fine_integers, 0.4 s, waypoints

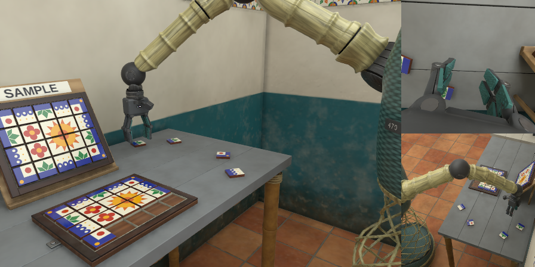R 862 -467 74, 0 0 -100, 86 52 0, 64. Base. Camera 723 670 410, -8 -96 -28, -100 9 -1
86205,-46693,7448,-15418,-27363,27,6443,0,0,0

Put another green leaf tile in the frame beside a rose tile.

87646,-57133,5666,-16020,-27067,79,6443,-3,1,-1
